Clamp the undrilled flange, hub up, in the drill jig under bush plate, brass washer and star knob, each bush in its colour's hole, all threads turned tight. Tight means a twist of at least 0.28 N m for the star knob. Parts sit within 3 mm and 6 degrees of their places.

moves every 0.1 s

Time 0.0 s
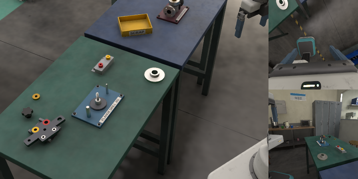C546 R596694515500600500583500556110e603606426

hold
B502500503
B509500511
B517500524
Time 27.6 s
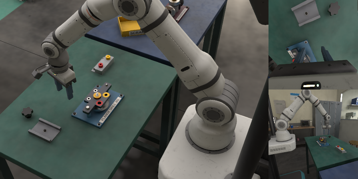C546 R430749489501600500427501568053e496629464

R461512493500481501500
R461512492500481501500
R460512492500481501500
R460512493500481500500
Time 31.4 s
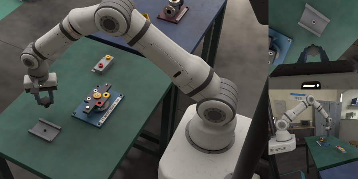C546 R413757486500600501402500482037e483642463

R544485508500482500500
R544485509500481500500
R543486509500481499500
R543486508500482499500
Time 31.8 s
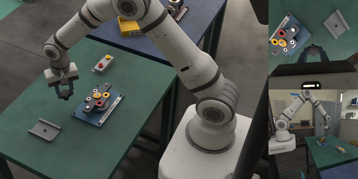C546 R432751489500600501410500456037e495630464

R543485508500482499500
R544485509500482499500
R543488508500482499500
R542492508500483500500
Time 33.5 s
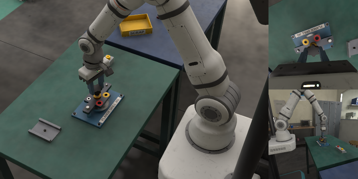C546 R458751495500600500434500425037e511620466

hold
hold
R500500500500523501500
R500500500500546501500
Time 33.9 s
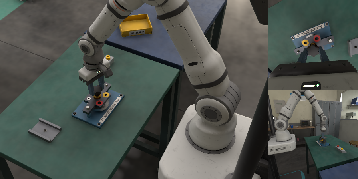C546 R459751495500600500425500434037e511620466

R500500500500556500500
R500500500500557500500
R500500500500557500500
R500500500500556500500
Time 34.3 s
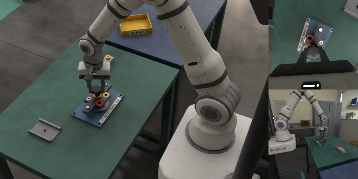C546 R459751495501600500401501511037e511620466

R500500500500556500500
R500500500500557500500
R500500500500557500500
R500500500500557500500
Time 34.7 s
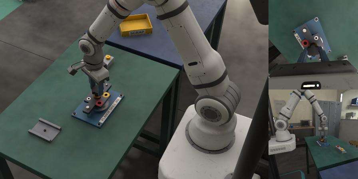C546 R459751495500600500441500581037e511620466

R500500500500557500500
R500500500500557500500
R500500500500557500500
R500500500500557500500
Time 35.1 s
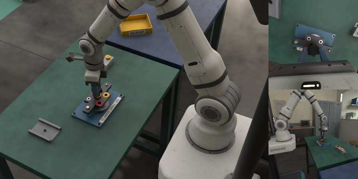C546 R459751495500600500521500598037e511620466

R500500500500556500500
R500500500500556500500
R500500500500557500500
R500500500500557500500
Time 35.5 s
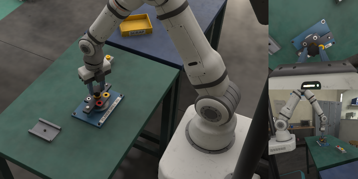C546 R459752495500600500587500550037e511620466

R500500500500557500500
R500500500500556500500
R500500500500556500500
R500500500500557500500
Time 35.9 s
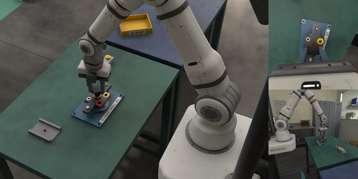C546 R459752495500600500595500470037e511620466

R500500500500557500500
R500500500500557500500
R500500500500557500500
R500500500500557500500
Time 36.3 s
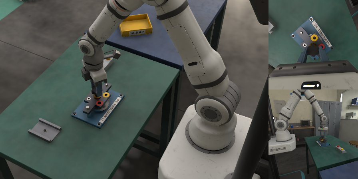C546 R458752495501600500541500409037e511620466

R500500500500557500500
R500500500500553501500
R500500500500533500500
R500500500500512501500
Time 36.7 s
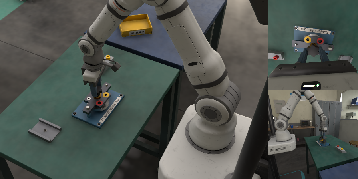C546 R458752495501600500472500404037e510620466

hold
hold
R500500500500500500514
hold
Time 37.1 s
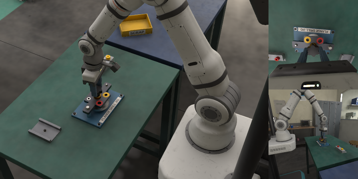C546 R458752495501600500470500404039e510620466

hold
hold
R500500500500496500500
R500500500500478500500
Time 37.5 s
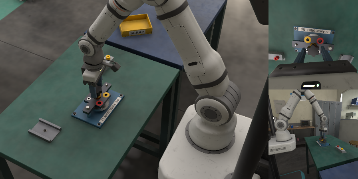C546 R458752495501600500476500403051e510620466

R500500500500458500500
R500500500500448500500
R500500500500446500500
R500500500500445500500
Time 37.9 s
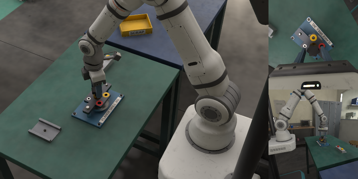C546 R458752495500600500549500413051e510620466

R500500500500445500500
R500500500500446500500
R500499500500446500500
R500499500500445500500
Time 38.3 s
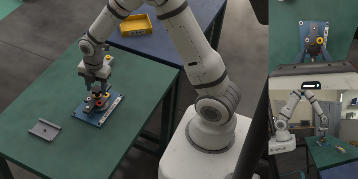C546 R458752495500600500597500476051e510620466

R500500500500445500500
R500500500500446500500
R501500500500446500500
R501499500500446500500
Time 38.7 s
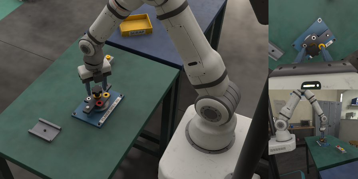C546 R458752495500600500585500553051e511620466

R500500500500445500500
R500500500501445500500
R500500500501446500500
R500499500500446500500
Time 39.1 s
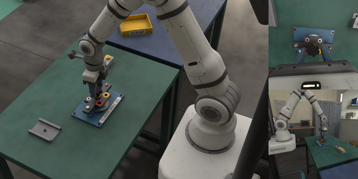C546 R458752495500600500521500598051e511620466

R500499500500446499500
R500500500500445499500
R500500500500445500500
R500500500500446500500
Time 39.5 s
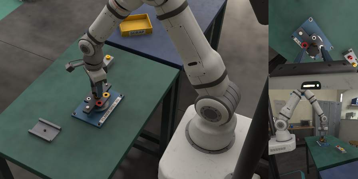C546 R458752495500600500443500582051e510620466

R501500500500446500500
R500500500500445500500
R500500500500445500500
R500500500500446500500
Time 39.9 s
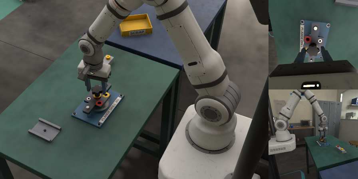C546 R458752495501600500401501516051e510620467

R500500500500450500500
R500499500500468500500
hold
R500500500500498501500
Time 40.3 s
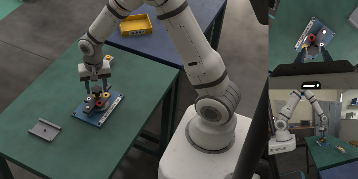C546 R458752495501600500402501478051e510620466

R500500500500500501460
R501500500500500500460
R501500500500500500460
R500500500500500500460
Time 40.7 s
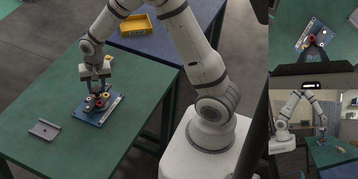C546 R459752495500600500403500478038e511620466

R500500500500500500490
R500500500500500500490
R500500500500500500490
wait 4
R500500500500523500500
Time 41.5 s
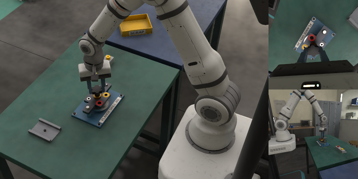C546 R459752495500600500402500481037e511620466

R500500500500545500500
R500500500500554500500
R500500500500554500500
R500500500500555500500
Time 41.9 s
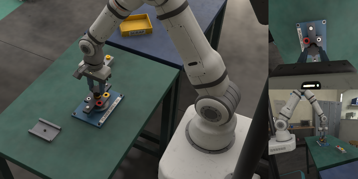C546 R459752495500600500412500548037e511620466

R499500500500555500500
R499500500500555500500
R499500500500554500500
R499500500500554500500
